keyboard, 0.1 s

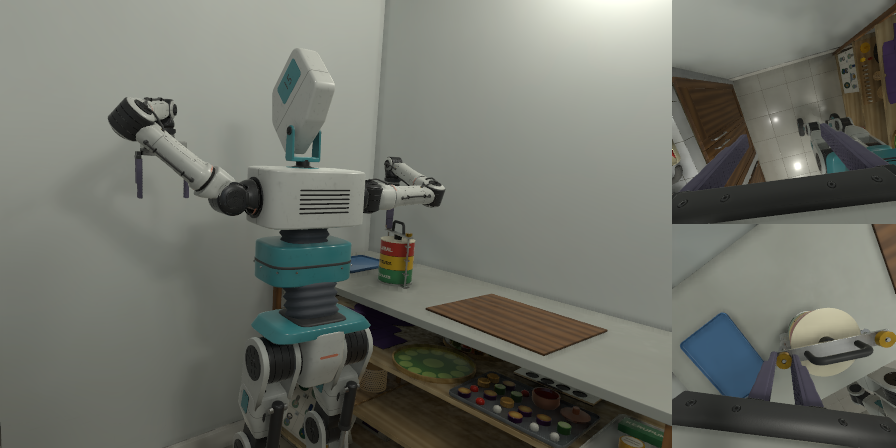R 243 301 2043, 0 100 0, 0 0 -100, 25. L -526 164 1501, 0 100 0, 83 0 56, 128. Base. Camera 527, 1 15 99, 100 -6 0

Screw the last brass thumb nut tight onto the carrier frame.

R> e3 z11
